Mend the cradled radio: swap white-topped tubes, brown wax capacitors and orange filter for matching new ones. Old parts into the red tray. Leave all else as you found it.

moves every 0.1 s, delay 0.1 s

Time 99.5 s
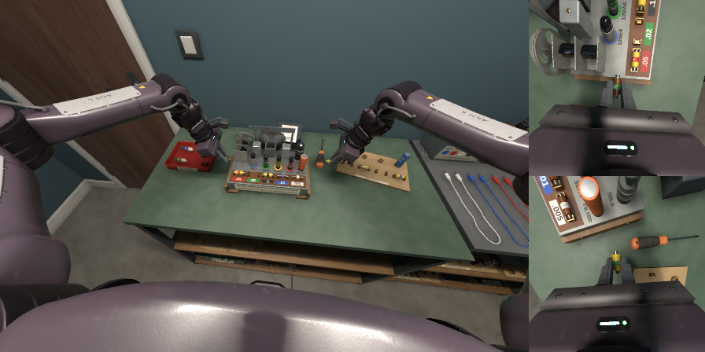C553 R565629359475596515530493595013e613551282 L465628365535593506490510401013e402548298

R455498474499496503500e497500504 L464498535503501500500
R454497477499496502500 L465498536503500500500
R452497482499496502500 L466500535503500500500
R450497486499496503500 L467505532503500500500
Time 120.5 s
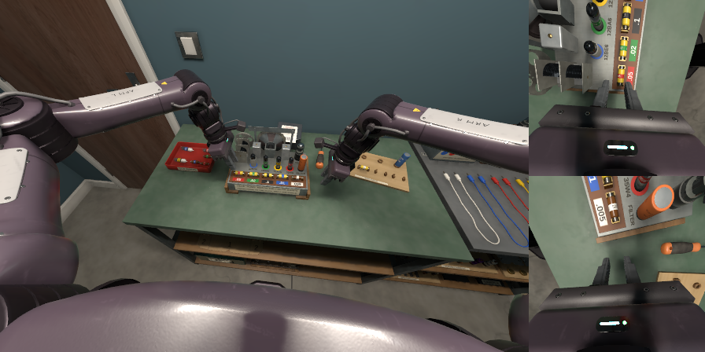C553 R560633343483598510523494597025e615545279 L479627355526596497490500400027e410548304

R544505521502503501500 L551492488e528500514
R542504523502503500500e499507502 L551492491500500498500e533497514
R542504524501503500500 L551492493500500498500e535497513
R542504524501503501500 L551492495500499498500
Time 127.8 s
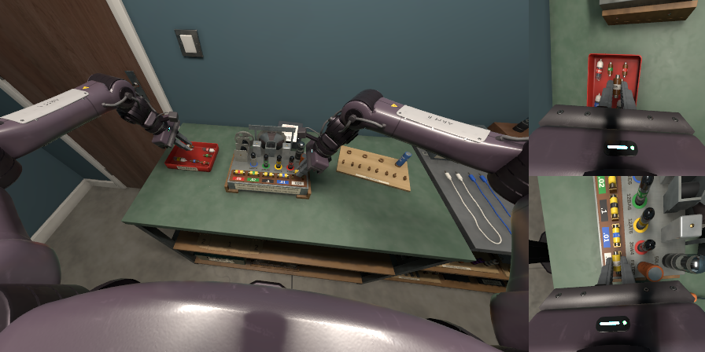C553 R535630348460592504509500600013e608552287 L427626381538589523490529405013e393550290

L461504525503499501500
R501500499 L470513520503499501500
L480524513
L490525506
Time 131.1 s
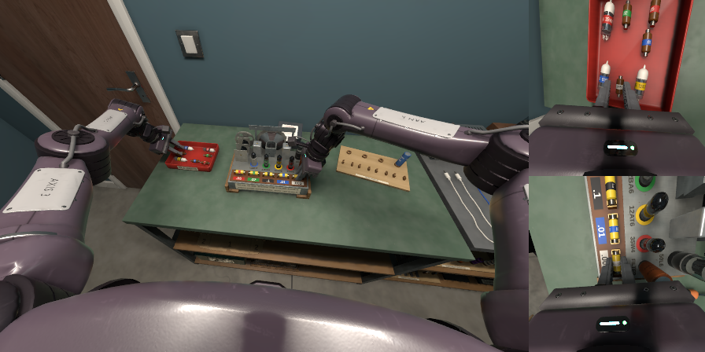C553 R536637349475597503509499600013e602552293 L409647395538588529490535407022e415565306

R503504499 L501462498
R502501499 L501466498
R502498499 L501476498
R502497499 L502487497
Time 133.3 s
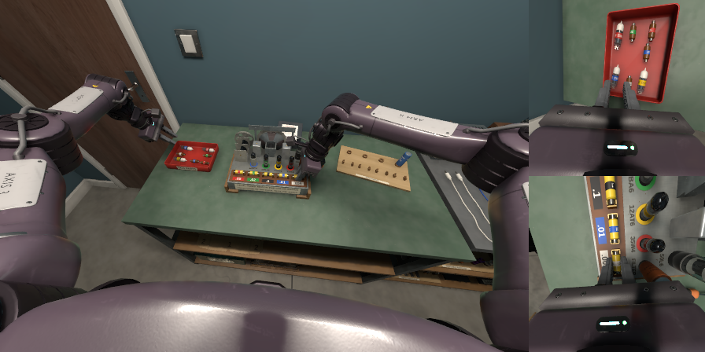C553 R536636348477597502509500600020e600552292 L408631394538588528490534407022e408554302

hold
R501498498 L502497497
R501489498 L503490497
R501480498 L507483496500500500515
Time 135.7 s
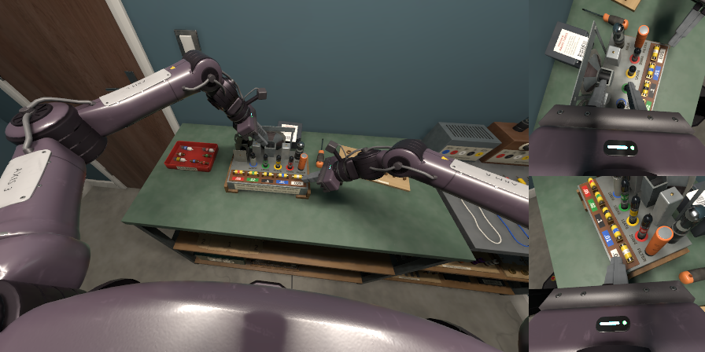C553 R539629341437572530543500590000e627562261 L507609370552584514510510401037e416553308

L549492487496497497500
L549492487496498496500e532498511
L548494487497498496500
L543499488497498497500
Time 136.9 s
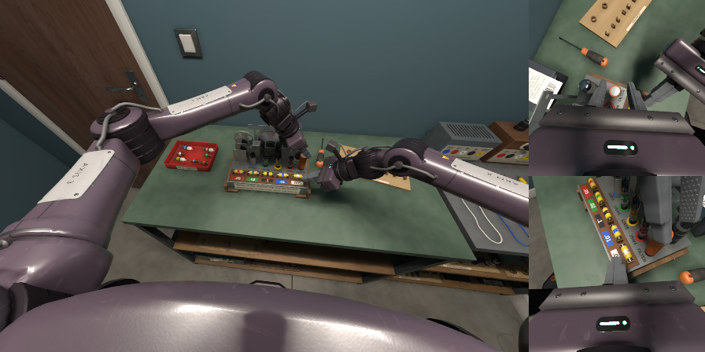C553 R539629341437572530543500590000e627562261 L543615361558581510517500401037e439559314

hold
hold
L498499500
R497499499 L496499500
L496499500
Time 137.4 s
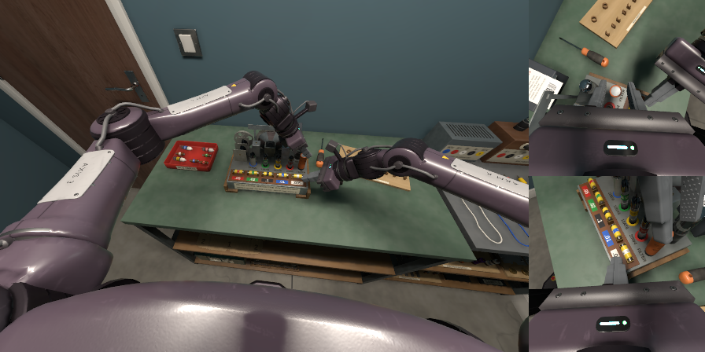C553 R539629341437572530543500590000e627562261 L542615362558581510517500401037e439559314

hold
hold
hold
R499501500 L499500499500502500500
R498504500 L499500499500505500500
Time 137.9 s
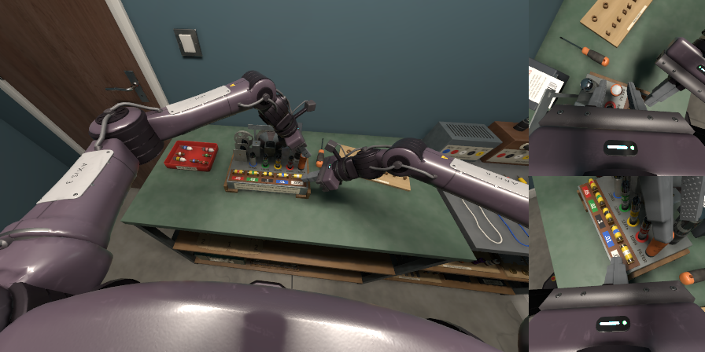C553 R538629341437572530543500590000e627562262 L542615362558581510517500401037e439559314

R498506499 L498501499500507500500
R499508499 L498501498500509500500
R499509499 L499501497500511500500
R499509499 L499502497500511500500
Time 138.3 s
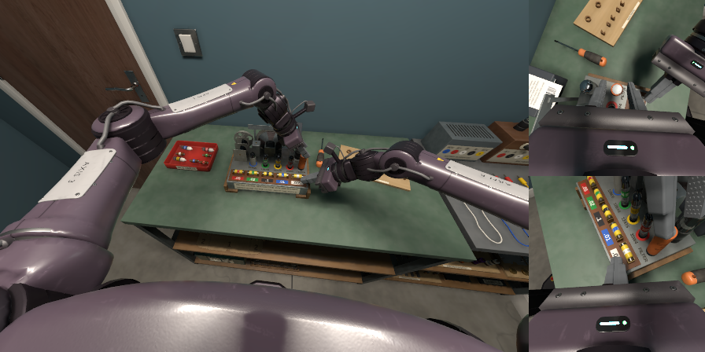C553 R538632341437572530543500590000e627563262 L542616362559581504506500400037e441558314

R499507499 L499504498500509500500
R499505499 L499506498500507500500
R499505499 L498513498500504500500
R498505499 L498519498
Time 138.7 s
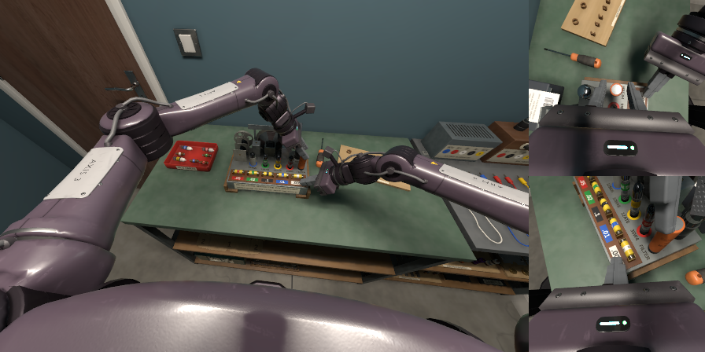C553 R538635341437572530543500590000e626565263 L542618361558581495492500400037e445557315

R498506499500501500500 L499518499
R499508499 L499514500
L498508500
hold
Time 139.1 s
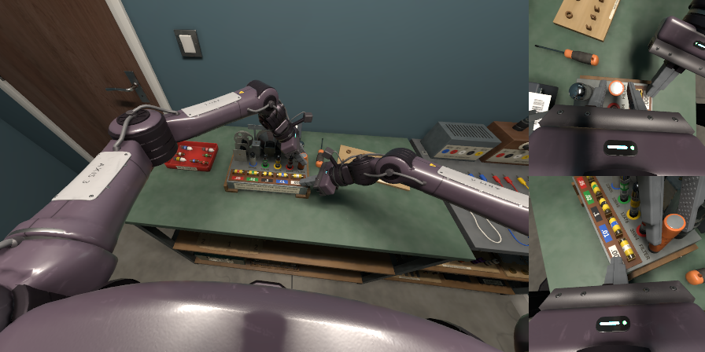C553 R538636342437571531543499590000e626565263 L542626362558581494490500400037e446561315

hold
L499499500500500500463
hold
hold
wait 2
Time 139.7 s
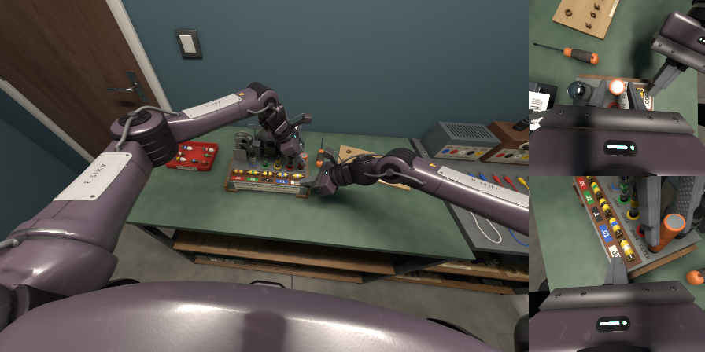C553 R538636342437571531543500590000e626565263 L542626362558581494491500400037e446561315

hold
hold
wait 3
L499496499
L499492499
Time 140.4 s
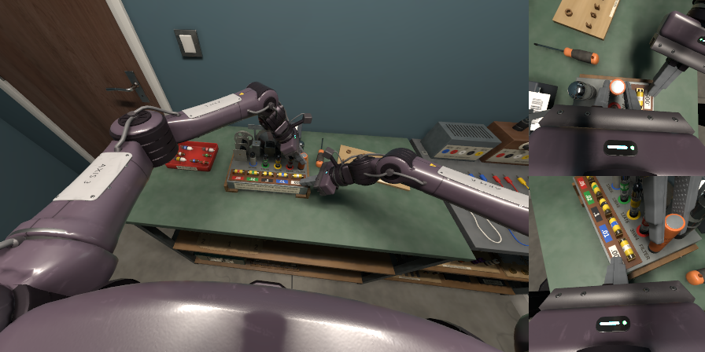C553 R538636342437571531543500590000e626565263 L542626362558581495491500400024e446561315

L499487499
L499483499
L499482499e501489500
L498488499
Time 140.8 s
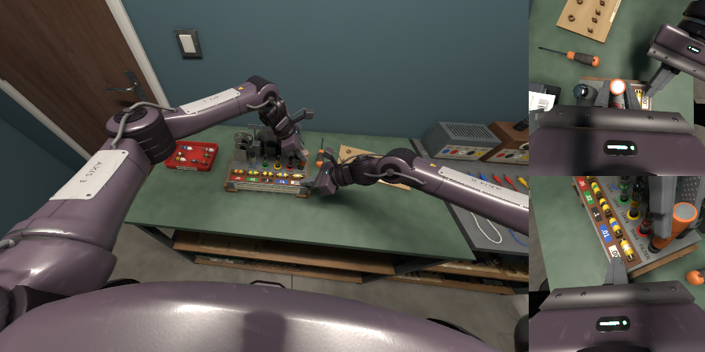C553 R538636342437571531543500590000e626565263 L542622362558581495491500400024e446559315

L499482501
R499507498 L498473500
R499499498 L495465499501500501500
R499490499499500499537 L489462497501500503500
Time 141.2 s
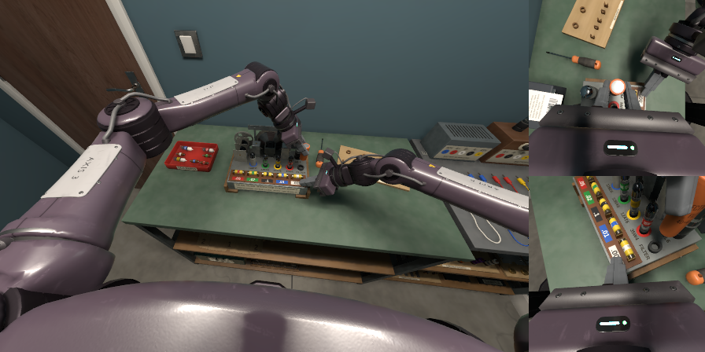C553 R538636342437571531543500590000e626565263 L541613362558581495491500400024e445555315

R502476500500501499500 L475474494501500507500
R509469501500502499500 L461489491502499510500
R523478506499506499500 L452502489504499513500e476482495
R536490512499509499500 L447510490504499515500e476477493
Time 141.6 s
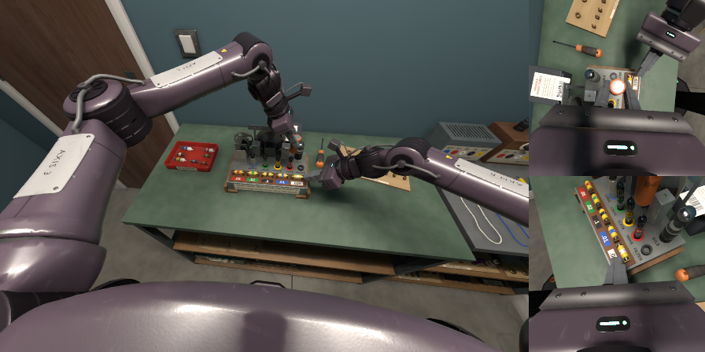C553 R541627342438572532546500589002e627562261 L529604359548588498492502400024e439547314

R546496516499511499500 L445512492503499516500e479478492
R550498517498513499500 L445512493503499516500e482477491
R552498517498513499500 L445511496504499516500e485476490
R551497516499513499500 L444511499504499515500e490478491
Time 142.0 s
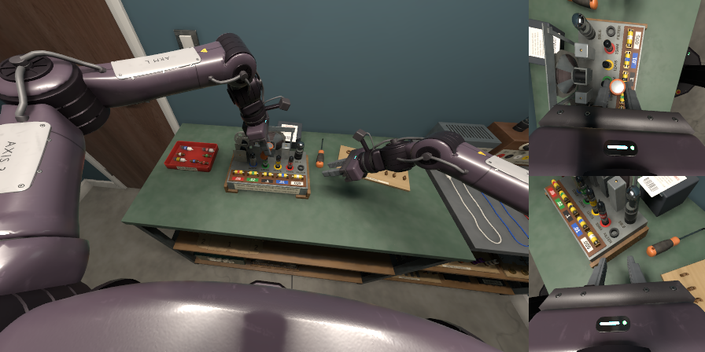C553 R563625350446574540561502579037e631560254 L505609356525597504492506400024e427537310

R551497516499513498500 L444510504503499515500e496479492
R551498517499513498500 L445509510503499515500e499482493
R551498517499513499500 L447509515504499514500e502490497
R551498516498513499500 L448509519504499514500e503497500
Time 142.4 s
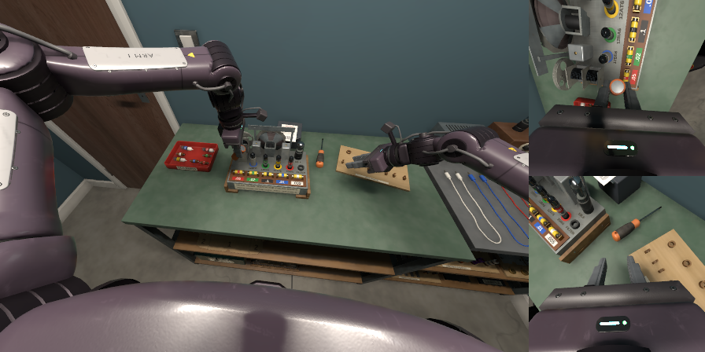C553 R586624358456576549576502565037e632558251 L480614359503600509492510401024e423527306

R551497516498513498500 L449508524504499513500e507501503
R551497516499513498500 L452507527503499513500e510504505
R551497516499513498500 L453507527503499512500e511505506
R551498516498513498500 L453507528503499512500e513507507
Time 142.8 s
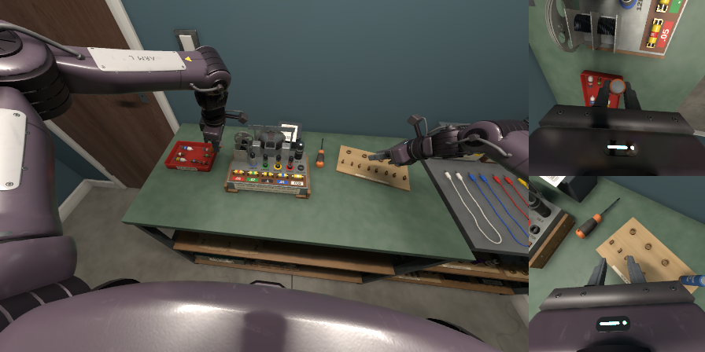C553 R610623365468578554587502549037e632558252 L458618370483598514491512401024e424527306

R551498516499513499500 L454506529504499512500e513511508
R551497516499513499500 L454507529504499512500
R551497515498513498500 L454508528503499512500
R549497514499513498500 L457511526503499511500
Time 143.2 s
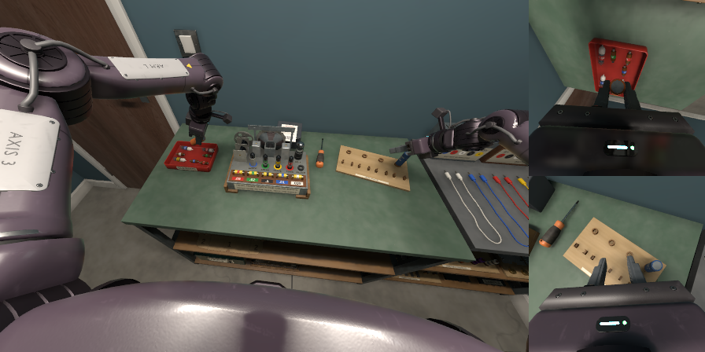C553 R633623373480580557595502530037e629557258 L437621384465592518490515402024e429530309

R542501512499511498500 L467521520503499508500
R533506509499508499500 L478529513502500505500e511533509
R518511505500505499500 L489528506501500503500e507533506
R506514501 L496521500501500501500e504525504
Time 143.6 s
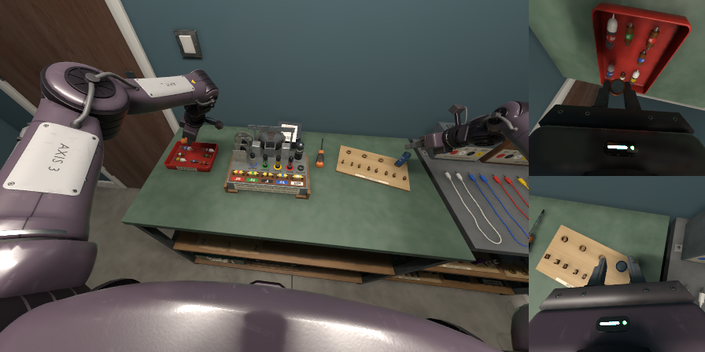C553 R651625378490581558599501516037e622557270 L425631392455587520489517402024e434541312

R501509497 L499510497
R499501497
R498499497500501500500
hold
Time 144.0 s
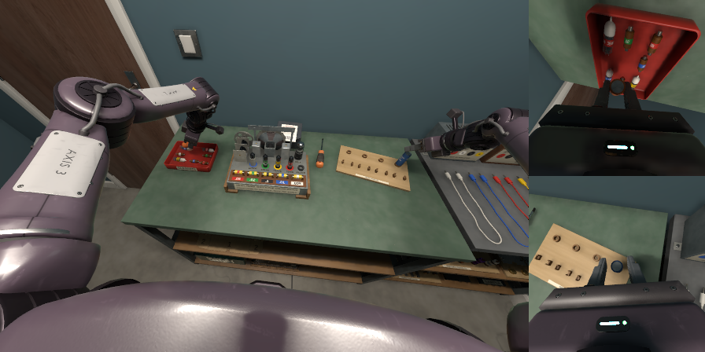C553 R652628378491581558599500515037e621559272 L425635392454587521489518402024e433546313

hold
hold
hold
R498498497
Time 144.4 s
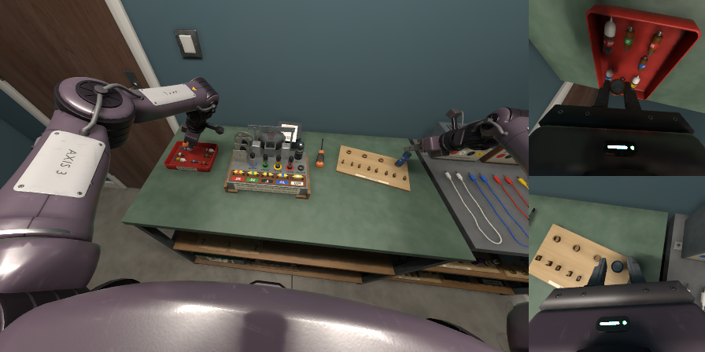C553 R652629378491581558599500515037e621559272 L425635392455587520489517402024e433546313

R498497496 L499500497
L499500497
hold
hold
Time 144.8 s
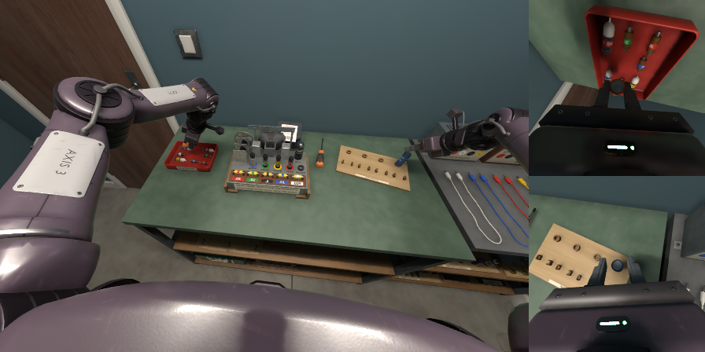C553 R652628378491581558599500515037e621559271 L425635392455587520489517402024e433546313

R497505499
R497512499500499500500
R497518499
R498521498
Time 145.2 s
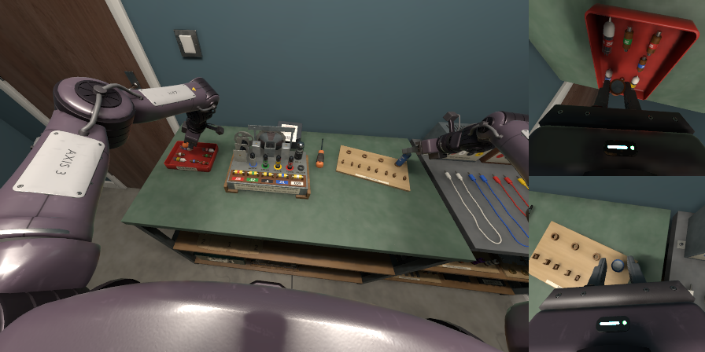C553 R652632378491581558599500516037e620560272 L425635392455587520489517402024e433546313

R498519498
R498513498
R497506497500500499500
R498501497
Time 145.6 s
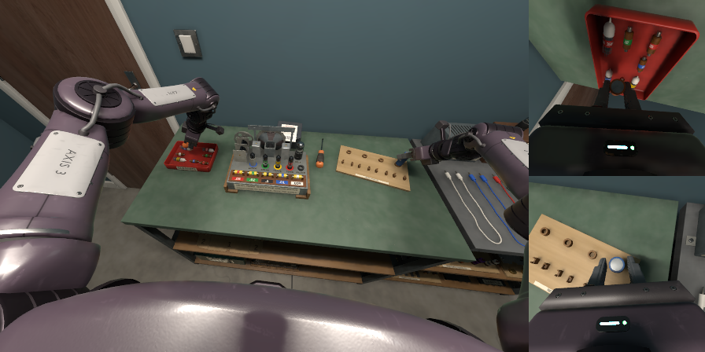C553 R651640379491581558599500516037e618564275 L425635392455587520489517402024e433546313

hold
R498498498500500500463
hold
hold
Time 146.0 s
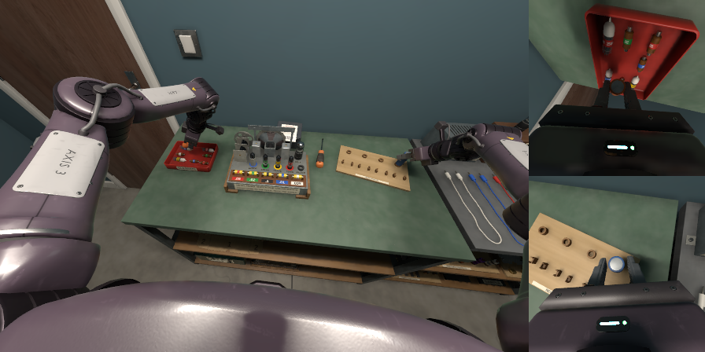C553 R652640379491581558599500515037e618565275 L425635392455587520489518402024e433546313

hold
hold
hold
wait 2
R497490497
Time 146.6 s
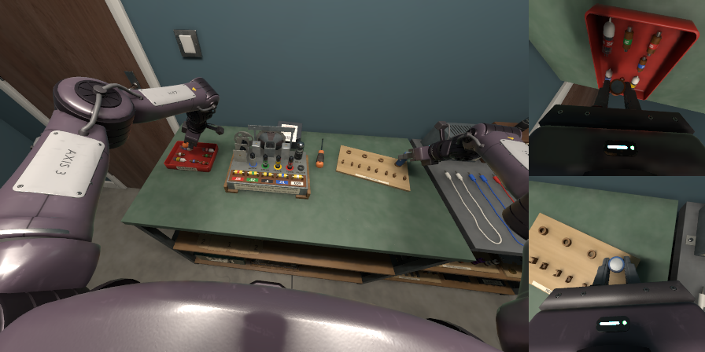C553 R652640379491581558599500516024e618565275 L425635392455587520489517402024e433546313

R495483497
R485480495500497500500e509489491
R473480495500495500500
R461486493500493500500
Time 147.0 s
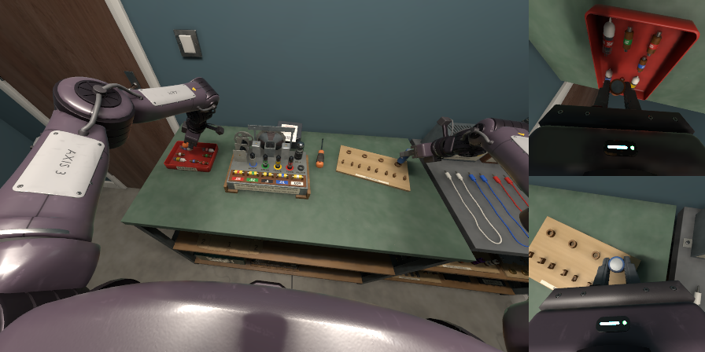C553 R649635378490581558599500517024e621561271 L425635392455587520489517402024e433546313

R452492492500490500500
R447494492500489501500
R446494492500489501500
R447494492500489500500
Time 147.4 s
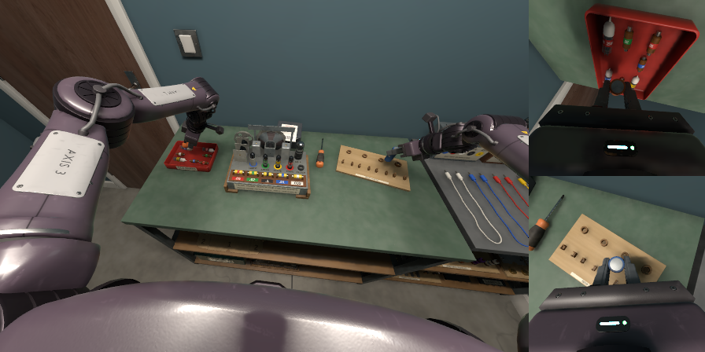C553 R629630375483581556595500530024e626560263 L425635392455587520489517402024e433546313

R447494492500489500500e499497499
R447494491500490500500e499497503
R447494492500490500500e497499506
R447494492500489500500
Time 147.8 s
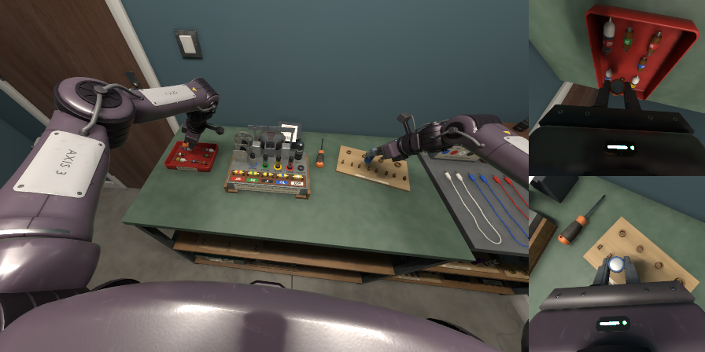C553 R606628372474581552589499545024e628559261 L425635392455587520489517402024e433546313

R448494492500489500500
R448495491500489500500
R448494491500490501500
R448494491500490501500
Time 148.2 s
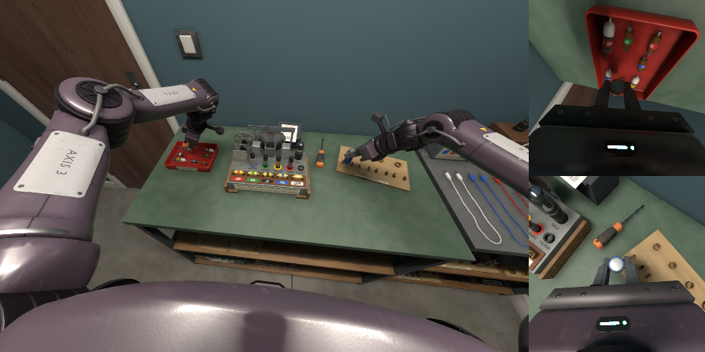C553 R583627369466581547580499559024e626559264 L425636392455587520489517402024e433546313

R448494491500489500500e489498519
R448494492500489500500e487497521
R448494492500489500500e485499522
R451494491500490500500
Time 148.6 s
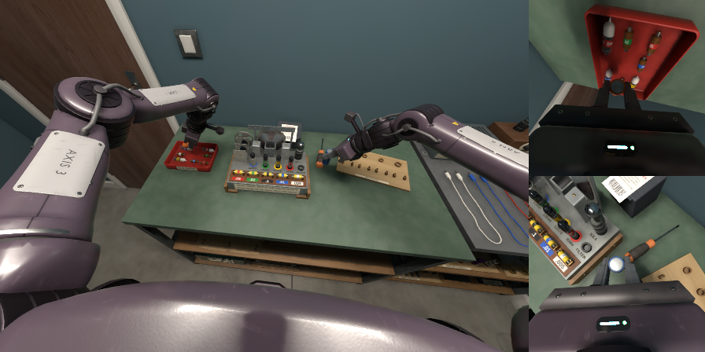C553 R560624366458581541570500572024e623559270 L425635392455587520489517402024e433546313

R455494492500491500500
R466495494500493500500
R478497495500496500500
R490498497500498500500
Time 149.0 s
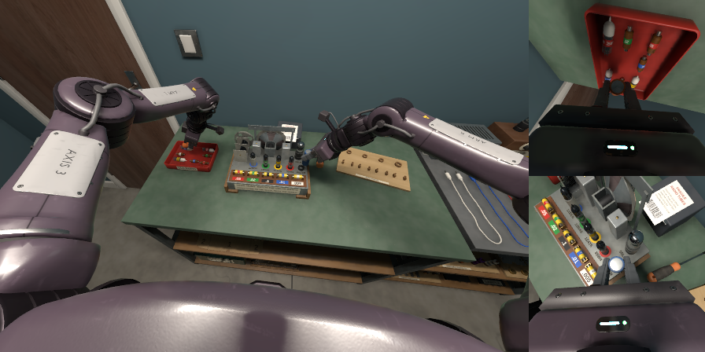C553 R541622363453581535559500581024e617559277 L425635392455587520489517402024e434546313

hold
hold
hold
hold
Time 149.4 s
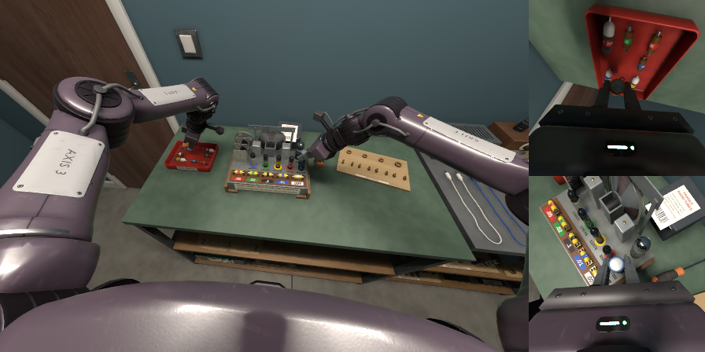C553 R538622362453581534558500582024e616559278 L425635392455587520489517402024e433546313

hold
hold
R501500500
hold
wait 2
